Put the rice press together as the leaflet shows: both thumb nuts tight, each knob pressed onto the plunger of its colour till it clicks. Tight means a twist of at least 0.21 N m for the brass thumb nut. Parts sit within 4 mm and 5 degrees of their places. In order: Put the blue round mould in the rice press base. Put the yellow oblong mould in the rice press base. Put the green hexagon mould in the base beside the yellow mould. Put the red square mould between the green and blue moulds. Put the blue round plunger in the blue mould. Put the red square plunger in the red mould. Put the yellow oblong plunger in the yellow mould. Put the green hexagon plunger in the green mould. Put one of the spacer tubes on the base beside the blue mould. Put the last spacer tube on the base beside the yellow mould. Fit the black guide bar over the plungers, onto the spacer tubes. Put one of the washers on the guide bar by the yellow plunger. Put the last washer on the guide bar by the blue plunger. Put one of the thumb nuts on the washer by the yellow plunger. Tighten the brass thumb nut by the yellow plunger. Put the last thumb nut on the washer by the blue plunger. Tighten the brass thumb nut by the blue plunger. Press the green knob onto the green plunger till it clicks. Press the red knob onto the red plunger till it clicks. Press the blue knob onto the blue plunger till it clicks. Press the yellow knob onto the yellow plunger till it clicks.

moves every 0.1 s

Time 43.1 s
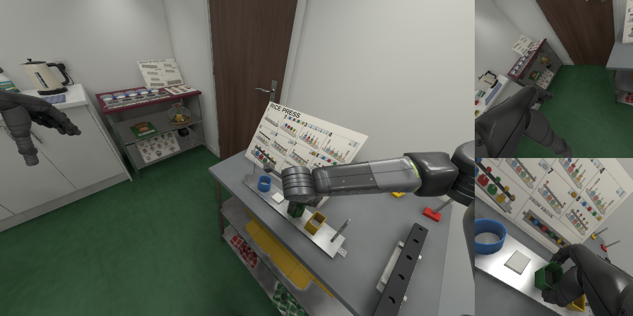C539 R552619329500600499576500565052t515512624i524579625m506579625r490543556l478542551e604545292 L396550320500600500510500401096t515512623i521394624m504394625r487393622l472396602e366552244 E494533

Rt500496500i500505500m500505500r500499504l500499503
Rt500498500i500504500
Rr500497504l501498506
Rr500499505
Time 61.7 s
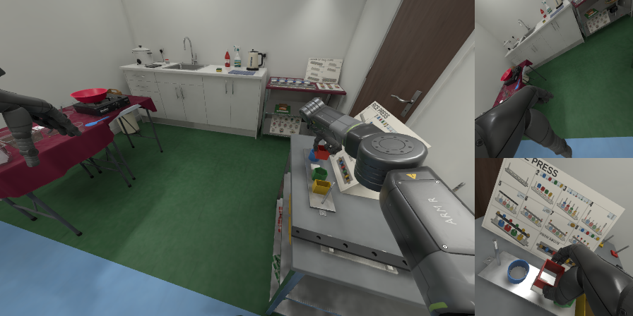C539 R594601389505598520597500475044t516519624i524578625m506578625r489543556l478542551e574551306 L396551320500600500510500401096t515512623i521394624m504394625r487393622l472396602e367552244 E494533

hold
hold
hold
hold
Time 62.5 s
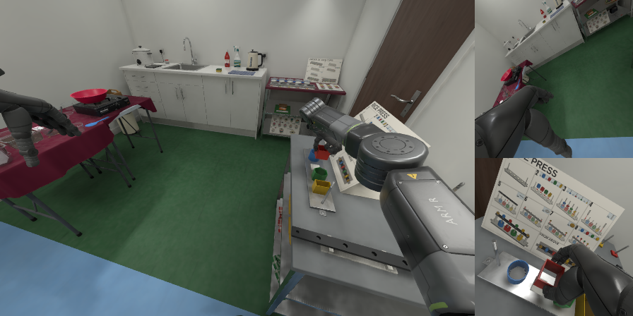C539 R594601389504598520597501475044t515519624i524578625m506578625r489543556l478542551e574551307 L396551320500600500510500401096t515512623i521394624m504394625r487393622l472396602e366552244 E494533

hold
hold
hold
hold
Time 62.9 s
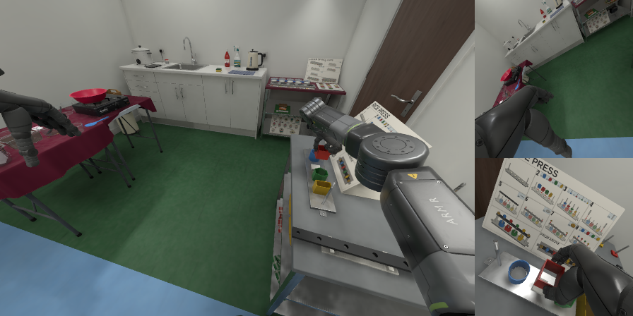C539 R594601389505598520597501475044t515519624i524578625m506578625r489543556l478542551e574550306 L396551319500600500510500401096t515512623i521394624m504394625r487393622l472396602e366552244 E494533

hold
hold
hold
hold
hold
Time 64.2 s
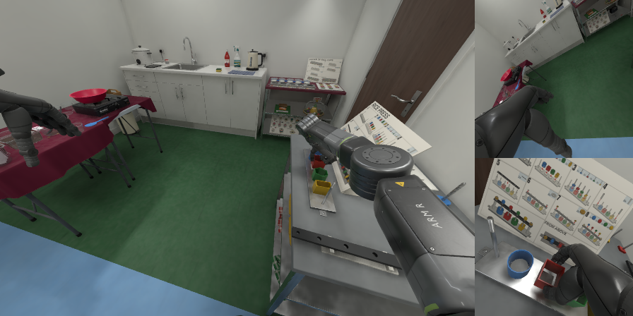C539 R594616389505598520597500475044t515519624i524578625m506578625r489543556l478542551e574558307 L396551320500600500510500401096t515512623i521394624m504394625r487393622l472396602e366552244 E494533

hold
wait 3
R501499498
Rt502517497m500493499
hold
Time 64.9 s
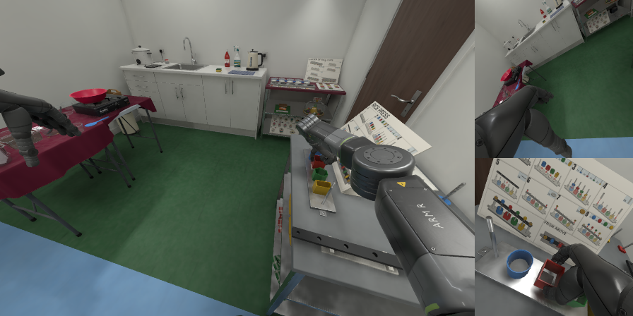C539 R594616388505598520597501475044t515519624i524578625m506578625r489543556l478542551e574558307 L396551320500600500510500401096t515512623i521394624m504394625r487393622l472396602e366552244 E494533

hold
R500502499501500499500
R499506499
R499509499t502515497
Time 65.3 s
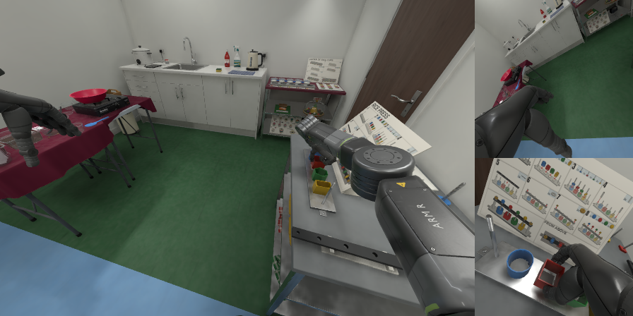C539 R594617389505598521597500475044t515519624i524578625m507578625r489543556l478542551e575558307 L396551320500600500510500401096t515512623i521394624m504394625r487393622l472396602e366552244 E494533

R500508499
R500505499
R501501499501501500500
hold
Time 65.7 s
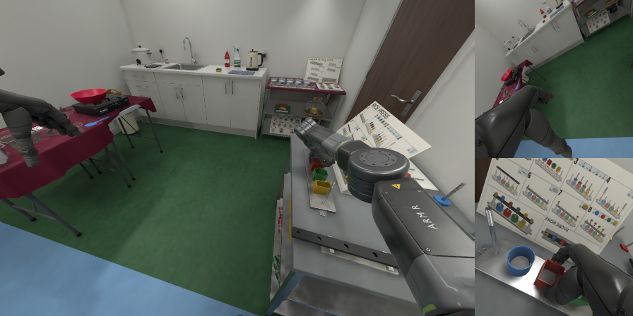C539 R594619389506598521597500475044t516519624i524578625m507578625r489543556l478542551e573560307 L396551320500600500510500401096t515512623i521394624m504394625r487393622l472396602e366552244 E494533

Rt501516497
hold
Rt501508499i500496500m500496499
Rt501500500i500499500m500499500
Rt500499500i500501500m500501500
Rt500499500i500502500m500502500
Rt500499500i500502500m500503500
Rt500498500i500503500m500503500
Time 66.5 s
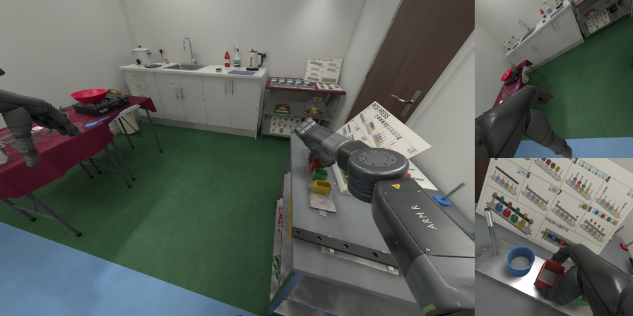C539 R594620389506598521597500475049t515516624i524580626m507581625r489543556l478542551e573560307 L396551320500600500510500401096t515512623i521394624m504394625r487393622l472396602e366552244 E494533

Rt500494500i500504500m500503500r500498504l501498502
Rt500495500i500502500r500499503l500499502
Rr500498507l501498505
Rl500500504
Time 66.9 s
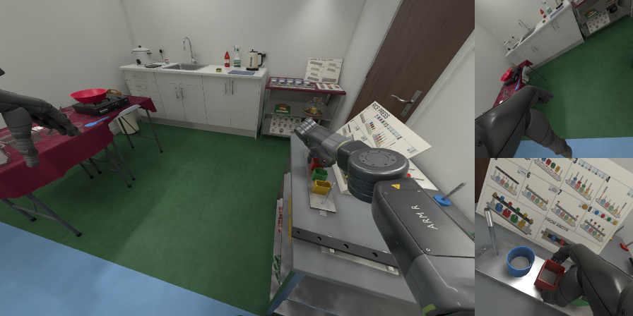C539 R594620389506598521597500475057t515511624i524583626m507583625r490541561l478540555e573560307 L396551320500600500510500401096t515512623i521394624m504394625r487393622l472396602e366552244 E494533

Rr500500504l500499502
Rr500500502l500500502
Rr500500502
Rl501500502
Rr500500502
R500497498l501500501
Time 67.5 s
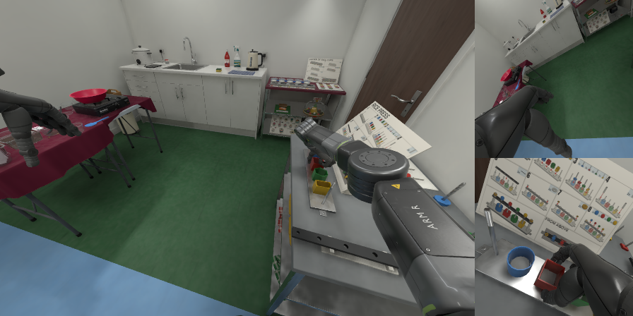C539 R594620389506598521597500474057t515511624i524583626m507583625r490541566l479539558e573560307 L396551320500600500510500401096t515512623i521394624m504394625r487393622l472396602e366552244 E494533

R500485498l500500501
R501473499
R501469499
R500474498
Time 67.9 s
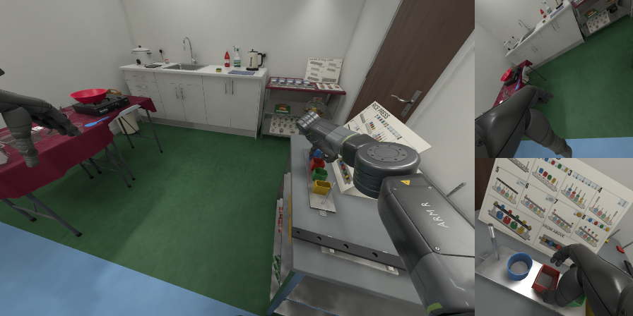C539 R594611389506598521597500475057t515511624i524583626m507583625r490541566l478539559e575555306 L396551320500600500510500401096t515512623i521394624m504394625r487393622l472396602e366552244 E494533

R500484498
hold
R501499499
hold
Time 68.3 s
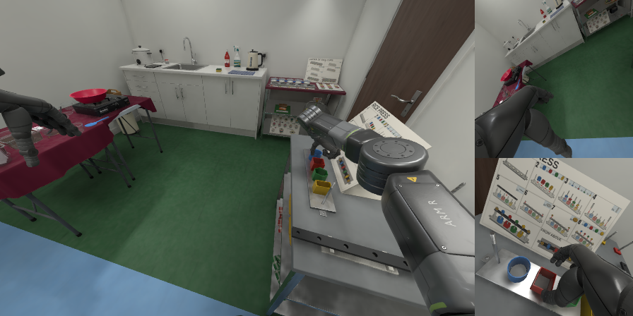C539 R594607389506598521597500475057t515511624i524583626m507583625r490541566l478539559e576553306 L396551320500600500510500401096t515512623i521394624m504394625r487393622l472396602e366552244 E494533

hold
Rt500499500i500501500m500499500
Rt500494501i498507501m499488496
Rt500486500i495515500m498470480
Rt500481499i494517499m499465462
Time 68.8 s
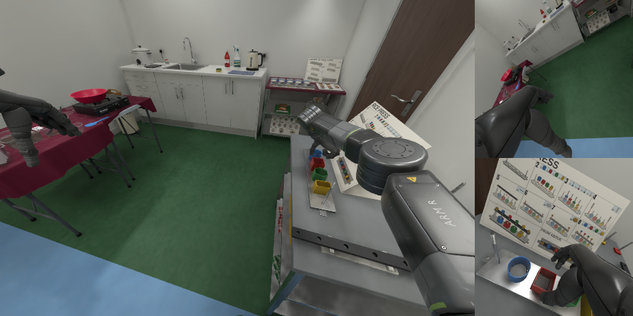C539 R594607389506598521597500475060t515504625i522591626m505567618r490541566l478539559e576553306 L396551320500600500510500401096t515512623i521394624m504394625r487393622l472396602e366552244 E494533

Rt500484498i494514497m501476460
hold
hold
Rm500500494
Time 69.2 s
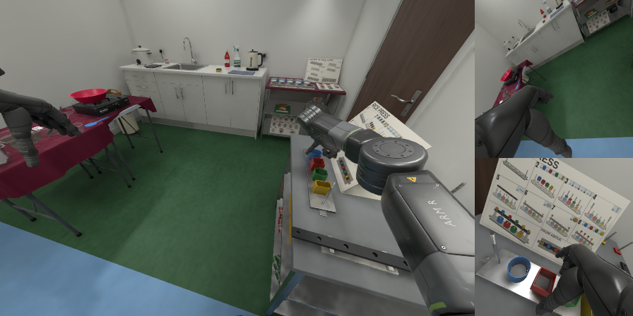C539 R594607389506598521597500474070t515489623i516605624m506543579r490541566l478539559e576553306 L396551320500600500510500401096t515512623i521394624m504394625r487393622l472396602e366552244 E494533

Rt500499500i499501500
hold
hold
hold
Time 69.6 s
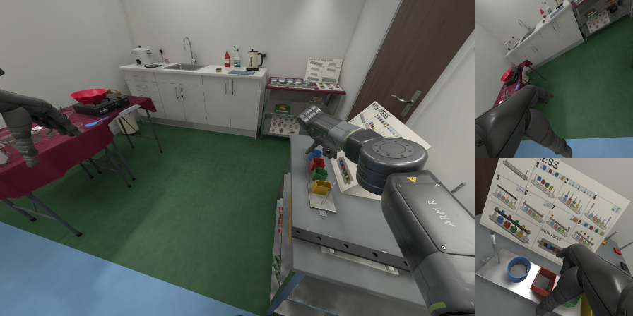C539 R594607389506598521597500474072t515488623i515606624m506544575r490541566l478539559e576553306 L396551320500600500510500401096t515512623i521394624m504394625r487393622l472396602e366552244 E494533

R500487499498497500500t500507502i500495502
R500473499496494499500t500513502i500489502
R501457499494491499500t500514501i500489501
R501448498492488499500i500488500
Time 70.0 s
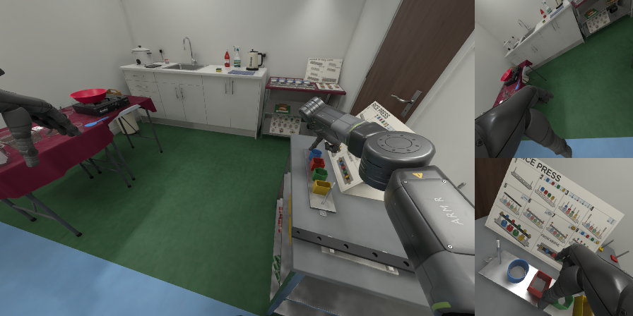C539 R594598389505599516598498482056t515498625i515595626m506544575r490541566l478539559e575548306 L396551320500600500510500401096t515512623i521394624m504394625r487393622l472396602e366552244 E494533

R502445494491486498500i500489500
R504447487491485498500i500488500
R508455476491487498500t500502498i500488500
R511464465492489497500t500508499i500489500
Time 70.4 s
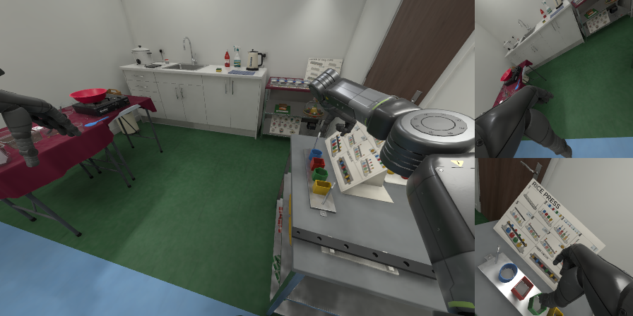C539 R595576383506600505600494503043t515505625i515580625m506544575r490541566l478539559e582536302 L396551320500600500510500401096t515512623i521394624m504394625r487393622l472396602e366552244 E494533

R513477455494490497500t500511500i500488500
R515487448495491498500t500511500i500493500
R516495445495493499500t500511500i500494500
R516498446495494499500t500510500i500496500e542494462
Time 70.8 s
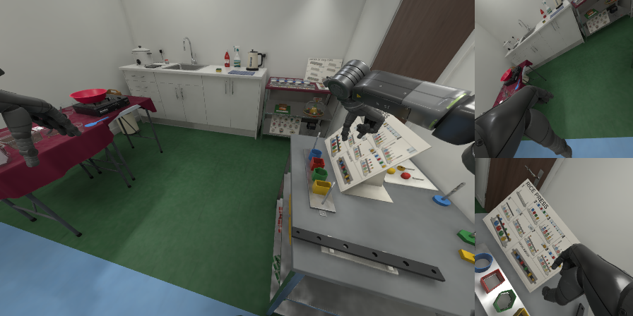C539 R601570363510599498598491516024t515518624i515570626m506544574r490541566l478539559e604530288 L396551320500600500510500401096t515512623i521394624m504394625r487393622l472396602e366552244 E494533

R519499447495494498500t500503500i500498500e538495460
R523500449495493498500t500508498i501488497m500500499r500500498l501500499e536501459
R530501455495492497500t500501500i500499500m501500500r500499500l501500500e534511460
R537500459495491496500t500504499i500497499m501500500
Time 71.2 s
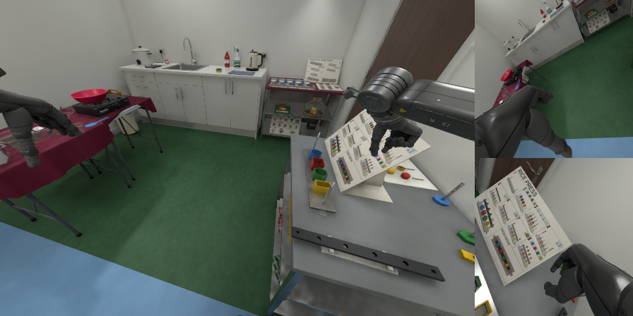C539 R609570344513599494596489526012t515525624i516562624m506543574r490541566l479539559e620531270 L396551320500600500510500401096t515512623i521394624m504394625r487393622l472396602e366552244 E494533

R543500465494491496500t501514497i502489497m500500498r500500498l500500499
R546500470494491496500t500499500i500502500m499500500r500501500l500500501
R548500474494490496500t500505499i500497499m499500499r500500499l500500499
R550499477495490495500t499494502i498510502m500500501r500500501l500500501
